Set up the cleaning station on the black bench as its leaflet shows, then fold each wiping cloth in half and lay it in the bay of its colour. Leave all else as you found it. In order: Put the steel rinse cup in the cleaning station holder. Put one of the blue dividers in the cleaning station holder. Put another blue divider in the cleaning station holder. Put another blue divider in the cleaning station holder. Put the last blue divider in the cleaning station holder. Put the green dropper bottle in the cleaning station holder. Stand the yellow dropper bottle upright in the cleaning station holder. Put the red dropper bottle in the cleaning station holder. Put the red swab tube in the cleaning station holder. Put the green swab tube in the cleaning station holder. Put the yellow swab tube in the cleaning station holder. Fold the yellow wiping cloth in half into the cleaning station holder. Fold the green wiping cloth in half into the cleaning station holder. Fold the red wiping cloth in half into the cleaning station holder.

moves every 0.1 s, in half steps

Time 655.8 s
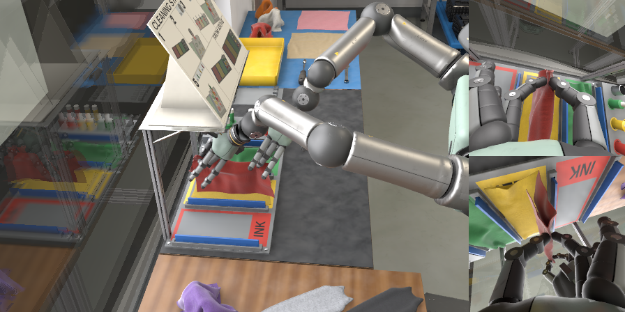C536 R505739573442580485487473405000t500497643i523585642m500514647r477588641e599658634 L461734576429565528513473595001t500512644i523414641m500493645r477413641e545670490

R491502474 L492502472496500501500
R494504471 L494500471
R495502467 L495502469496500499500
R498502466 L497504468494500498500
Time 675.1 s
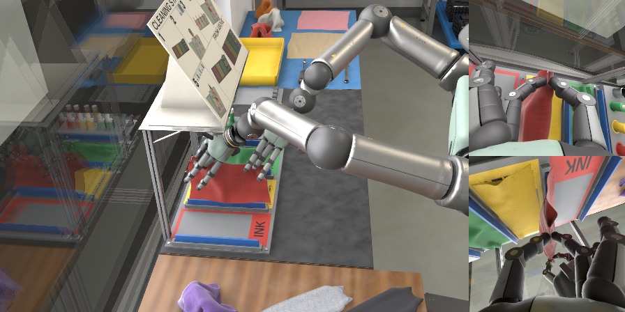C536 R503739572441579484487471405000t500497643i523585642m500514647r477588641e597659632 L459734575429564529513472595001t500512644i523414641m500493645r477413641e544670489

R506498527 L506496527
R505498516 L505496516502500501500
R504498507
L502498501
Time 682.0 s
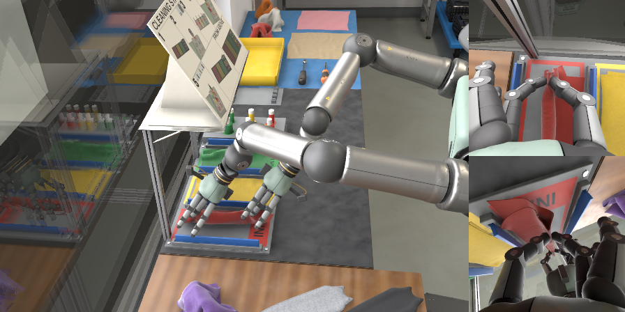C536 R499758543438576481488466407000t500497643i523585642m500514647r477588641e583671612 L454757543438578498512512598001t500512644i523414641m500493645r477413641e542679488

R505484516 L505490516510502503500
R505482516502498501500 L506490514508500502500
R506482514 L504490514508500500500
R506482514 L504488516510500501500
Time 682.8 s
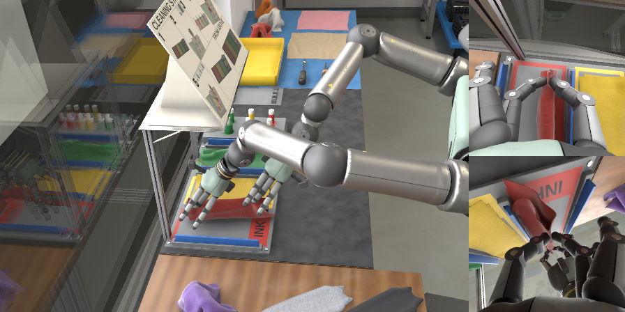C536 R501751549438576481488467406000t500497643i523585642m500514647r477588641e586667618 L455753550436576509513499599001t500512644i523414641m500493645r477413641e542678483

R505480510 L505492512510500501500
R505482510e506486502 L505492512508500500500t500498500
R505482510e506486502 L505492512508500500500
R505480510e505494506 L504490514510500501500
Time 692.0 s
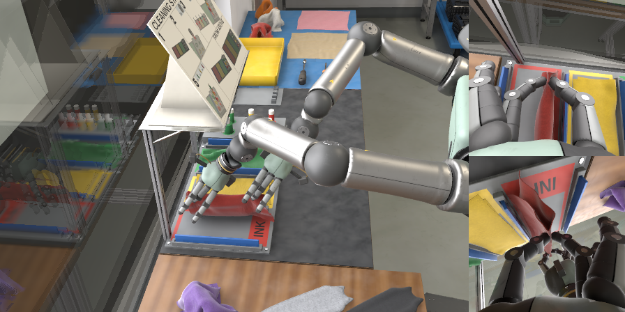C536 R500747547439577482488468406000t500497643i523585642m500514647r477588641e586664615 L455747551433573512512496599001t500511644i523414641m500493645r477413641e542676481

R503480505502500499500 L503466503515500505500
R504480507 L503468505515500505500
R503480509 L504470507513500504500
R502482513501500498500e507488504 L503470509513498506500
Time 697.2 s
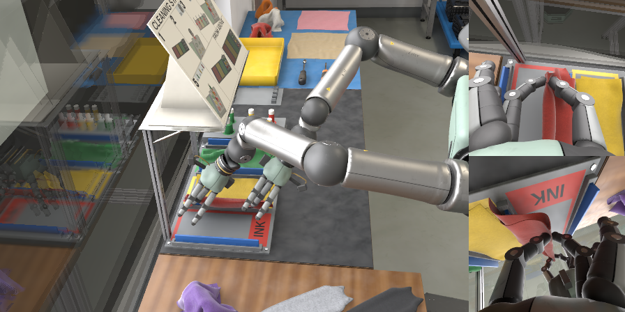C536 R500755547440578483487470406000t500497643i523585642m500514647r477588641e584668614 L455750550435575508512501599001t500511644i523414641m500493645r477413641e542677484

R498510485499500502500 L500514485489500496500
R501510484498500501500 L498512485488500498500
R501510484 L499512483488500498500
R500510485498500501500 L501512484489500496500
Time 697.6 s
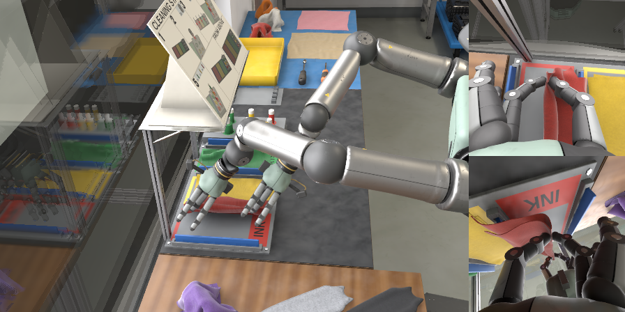C536 R499758544439578482487469406000t500497643i523585642m500514647r477588641e583671612 L454754546436577501512509599001t500511644i523414641m500493645r477413641e542678487

R500512485 L501512482489500496500
R502512486499500502500 L500510481488500498500
R503512484499500504500 L500510481488498498500
R501510484 L499512483488498498500
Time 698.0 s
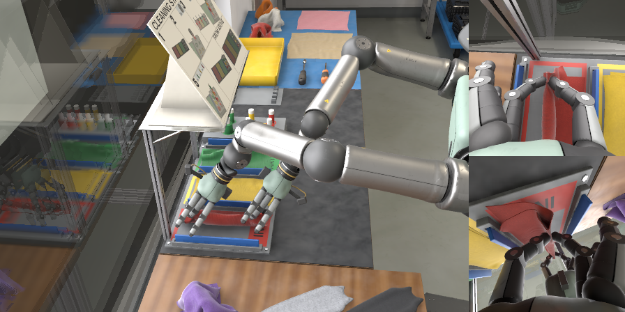C536 R499761540438576481488467406000t500497643i523585642m500514647r477588641e581673610 L453757541438578494512518598001t500511644i523414641m500493645r477413641e542680490

R500510485498502501500 L499510483489500496500
R502508488 L500508485490500497500
R500504492 L503504490
L503502497498500501500
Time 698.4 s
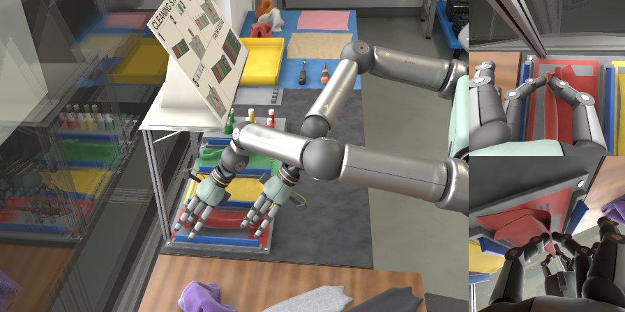C536 R498763537438576481487466407000t500497643i523585642m500514647r477588641e580675607 L453759539439579489513524596001t500511644i523414641m500493645r477413641e542681493

hold
hold
hold
hold
R502500499498500501500 L503500497498500499500
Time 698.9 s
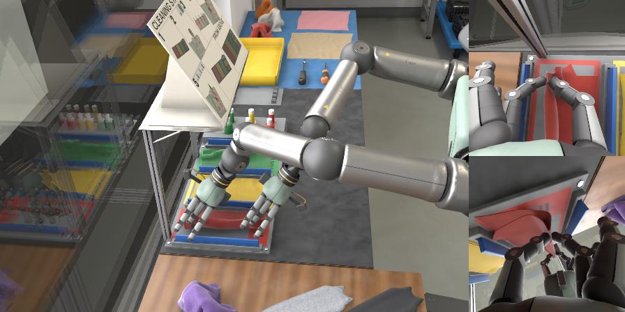C536 R498763537438576481487466407000t500497643i523585642m500514647r477588641e580675607 L453759538439578488512524596001t500511644i523414641m500493645r477413641e542681493

R504502495 L502504494494500498500
R502506492498500501500 L500506492492500500500
R501508490498500501500e498506493 L501508490489500501500
R501508490498500501500 L502510488489498501500
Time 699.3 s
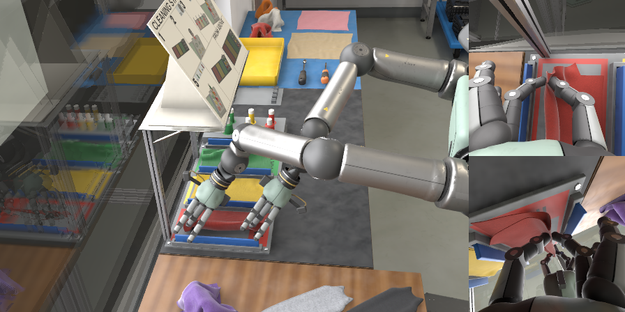C536 R498764536437575480488464407000t500497643i523585642m500514647r477588641e580676607 L452761536439578484513530595001t500511644i523414641m500493645r477413641e542682496

R504506489497500503500 L503510490489498501500e502526520
R503506490 L502508492492500500500e502522515
R502504494498498501500 L502506494494500500500
L503500497
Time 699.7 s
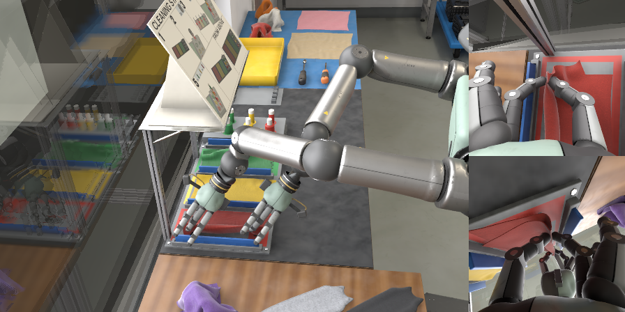C536 R498766533436574478489463408000t500497643i523585642m500514647r477588641e579678606 L452763534440577478512535593001t500511644i523414641m500493645r477413641e543685498

L504498499
R504498501
hold
Li500499499
Lt500501500i500495497m500500499r500496497
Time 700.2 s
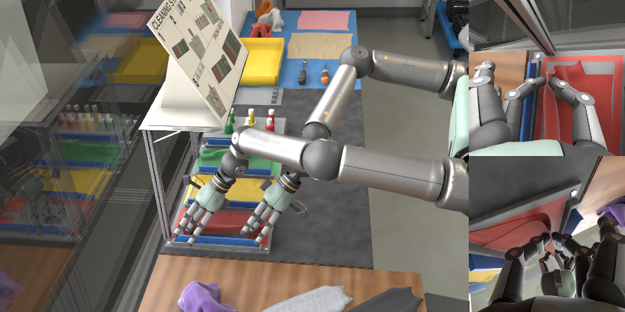C536 R498766533436574478489462408000t500497643i523585642m500514647r477588641e580678607 L452763534439576478512536593001t500511644i523414641m500493645r477413641e543685498

Lt500505501i500488492m500494501r500489492
L502496499t500508501i500487491m500490502r500487491
L503494497i500489491m500491502r500489492
L503492497r500493495
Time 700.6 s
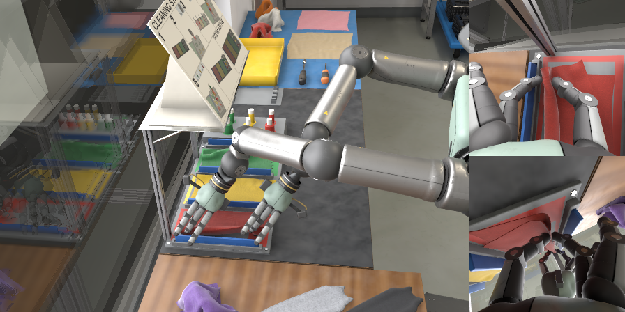C536 R498766533436574478489462408000t500497643i523585642m500514647r477588641e580678607 L452763534439576478512536593016t500518645i523400631m500484647r477399631e543685498

L503492497m500497500
L502490494
L501488490t500501500i500499499
L501484490
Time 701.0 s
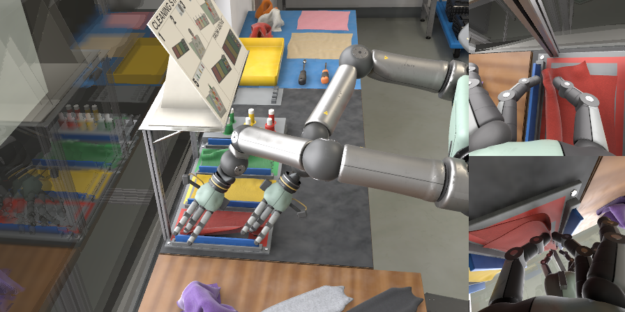C536 R498766533436574478489462408000t500497643i523585642m500514647r477588641e580678607 L452761532439576478512536593020t500519645i523398629m500482647r477398629e542684496

L503482490
L503480490
L503478490
L502476494
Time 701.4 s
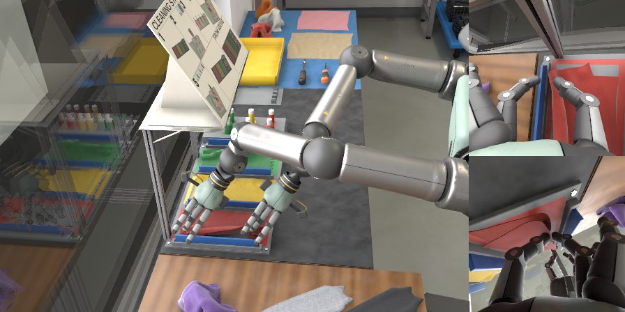C536 R498766533436574478489462408000t500497643i523585642m500514647r477588641e580678607 L451757530439576478512536593020t500520645i523398629m500482647r477398629e542681494

L502478499
hold
L504494501
hold
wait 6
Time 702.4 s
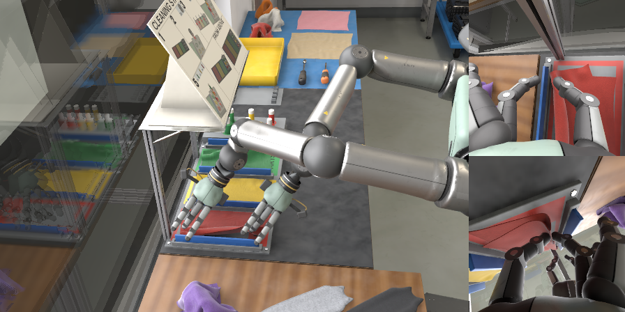C536 R498766533436574478489462408000t500497643i523585642m500514647r477588641e580678607 L452755530439576478512536593020t500520645i523398629m500482647r477398629e543680494

L501496511506500502500
L500494519512502502500
L498494527518502503500
L497492530523502507500
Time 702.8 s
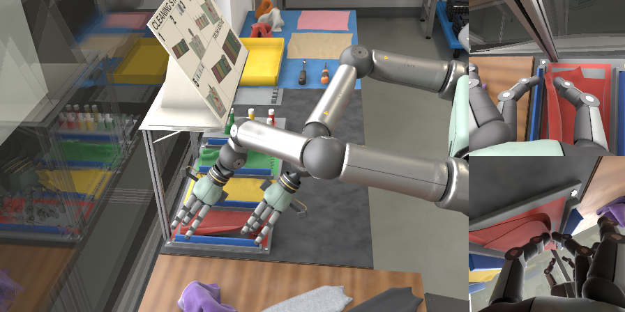C536 R498766533436574478489462408000t500497643i523585642m500514647r477588641e580678607 L451754534438577485512528595020t500520645i523398629m500482647r477397629e542679491

L496492534525502506500
L496492534525502506500
L497494537525502506500
R502498501 L496494532523502507500
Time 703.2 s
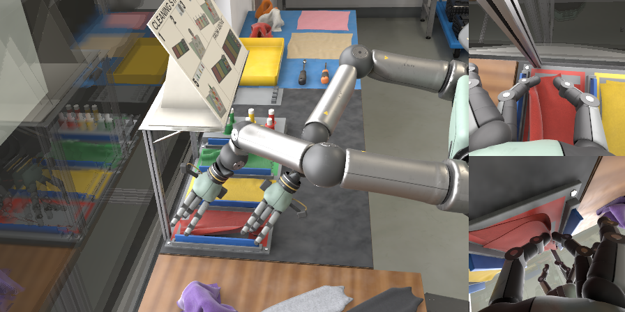C536 R498766533436574478489462408000t500497643i523585642m500514647r477588641e580678607 L449753542435576500513510599020t500520645i523398629m500482647r477397629e541680486

L496494526519502506500
L499496518513502504500
L501498509508500502500
L503498503
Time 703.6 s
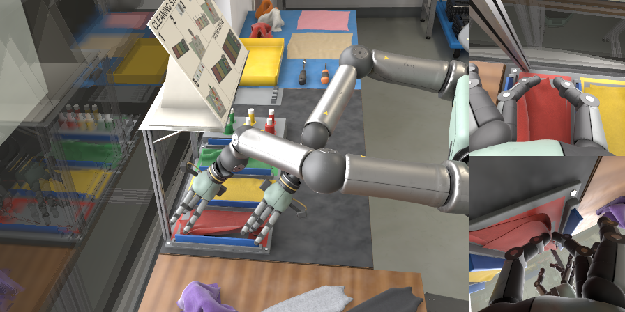C536 R498766533436574478489462408000t500497643i523585642m500514647r477588641e580678606 L448753546432573509513500599020t500520645i523398629m500482647r477397629e541681482

hold
hold
Li500500501
Lt500495501i500509508m500502502r500511509
Lt500473500i500541524m500504506r500541524
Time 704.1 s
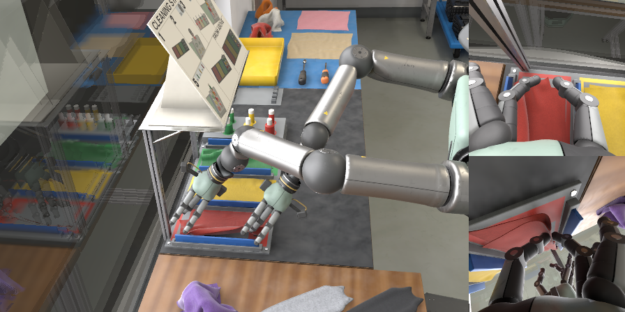C536 R498766533436574478489462408000t500497643i523585642m500514647r477588641e580678606 L448753547432573509513500599017t500517646i523402634m500482648r477403634e541681482

Lt500454493i500570527m500507507r500569527
Lt500449485i500577517m500504506r500576517
Li500553505m500507502r500553505
Lm500510500
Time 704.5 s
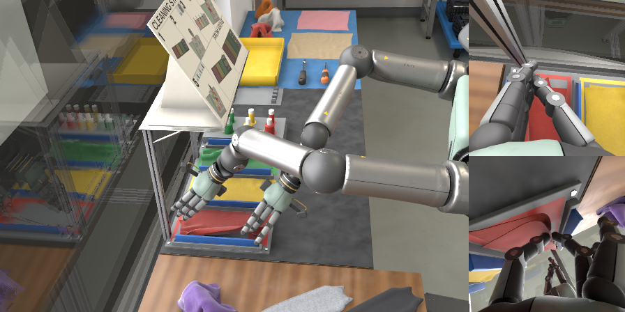C536 R498766533436574478489462408000t500497643i523585642m500514647r477588641e580678606 L448753547432573509513500599000t500481644i523480657m500471657r477480657e541681482

Lt500482487i500510499r500512498
Lt500488490i500510496m500518496r500510496
Lt500499496i500511485m500527483r500511485
Lt500513499i500507467m500522465r500507467
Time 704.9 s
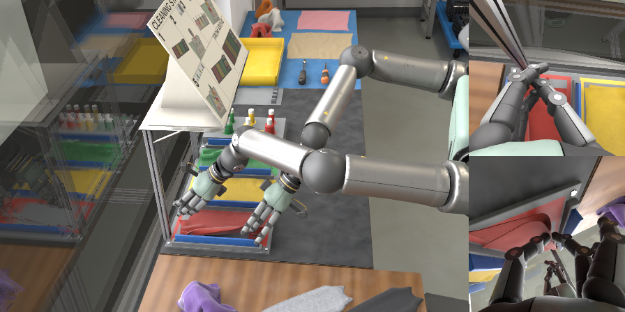C536 R498766533436574478489462408000t500497643i523585642m500514647r477588641e580678606 L448753547432573509513500599000t500482643i523497646m500474652r477497646e541681482

Lt500520501i500496460m500517456r500495460
Lt500519502i500491470m500514465r500490470
Lt500515503m500512472
Lt500508501i500496495m500500490
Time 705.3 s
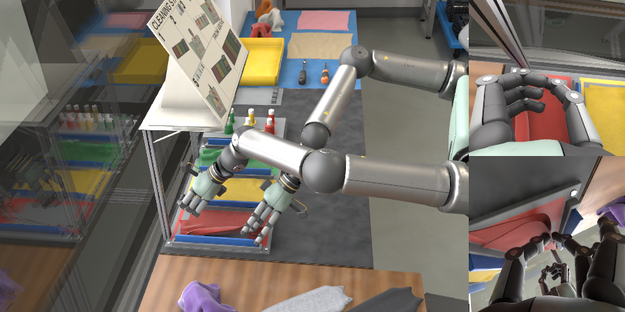C536 R498766533436574478489462408000t500497643i523585642m500514647r477588641e580678606 L448753547432573509513500599000t500499643i523491610m500487612r477490610e541681482

Lt500504501i500498498m500499495r500498498
Lt500504499m500501502
Lt500506500m500501502
hold
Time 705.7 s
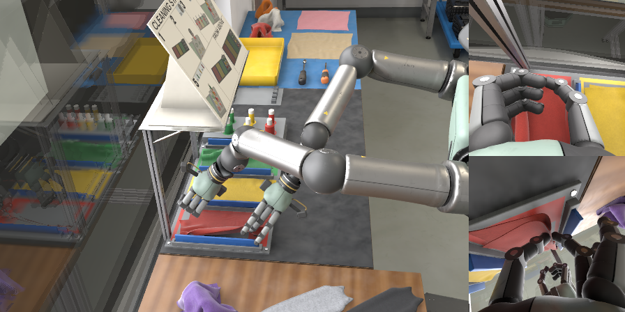C536 R498766533436574478489462408000t500497643i523585642m500514647r477588641e580678606 L448753547432573509513500599000t500504643i523489608m500487612r477489608e541681482

Lt500505500m500501501
Lt500512504m500502501
Lt500512504m500502501
Lt500511504m500502501
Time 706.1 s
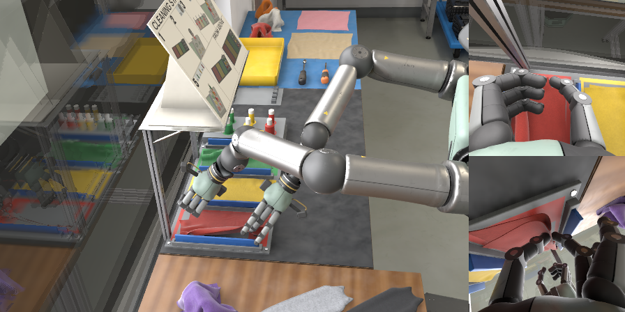C536 R498766533436574478489462408000t500497643i523585642m500514647r477588641e580678606 L448753547432573509513500599008t500515646i523489608m500489613r477489608e541681482

Lt500512504m500502501
Lt500512503m500502501
Lt500512503m500502501
Lt500512502m500502501
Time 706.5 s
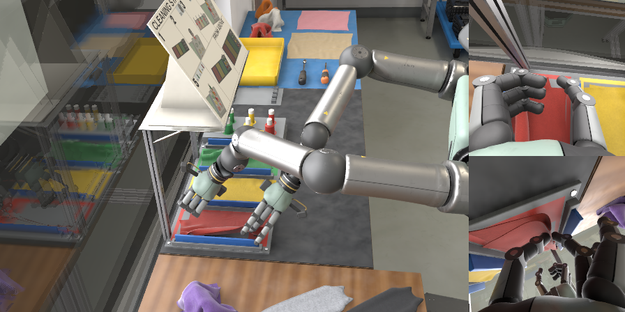C536 R498766533436574478489462408000t500497643i523585642m500514647r477588641e580678606 L448753547432573509513500599019t500528650i523489608m500491615r477489608e541681482

Lt500512502m500502501
Lt500512501m500502501
Lt500513501m500502501
Lt500513500m500502501
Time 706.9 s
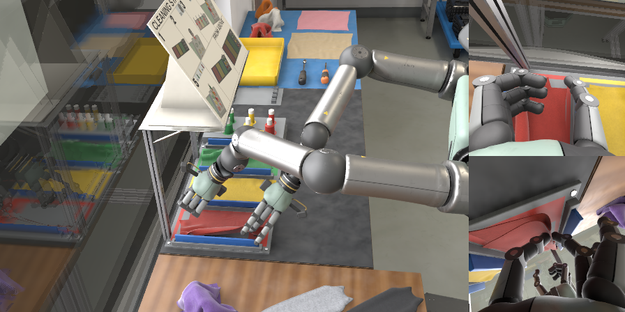C536 R498766533436574478489462408000t500497643i523585642m500514647r477588641e580678606 L448753547432573509513500599031t500542652i523489608m500493616r477489608e541681482

Lt500513499m500502501
Lt500513499m500502501
Lt500513498m500502501
Lt500513498m500503501
